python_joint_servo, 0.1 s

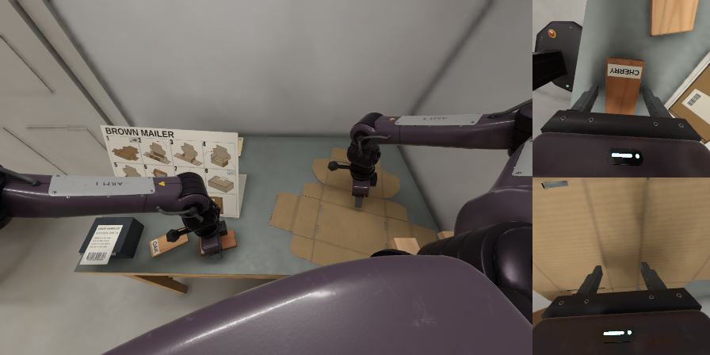R joints 97 71 -128 98 -72 -10 64, 357 -464 45, -16 -22 -96, 80 -59 0, 70. L joints 90 16 -123 104 -58 -8 -99, 373 49 23, 0 0 -100, 100 -8 0, 82. Torso joints 752. Base. Head -20 54. Camera 124 -28 673, 54 -20 -81, -34 -94 0
right.servo_j([1.686, 1.244, -2.241, 1.718, -1.257, -0.170, 1.112])
right.gripper.move(0.070)
left.servo_j([1.569, 0.277, -2.149, 1.814, -1.008, -0.135, -1.725])
left.gripper.move(0.082)
torso.move(0.752)
base.move(0.000, 0.000, 0.000)
head.move(-0.351, 0.948)

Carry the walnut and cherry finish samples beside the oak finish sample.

left.servo_j([1.557, 0.273, -2.156, 1.802, -0.997, -0.144, -1.732])
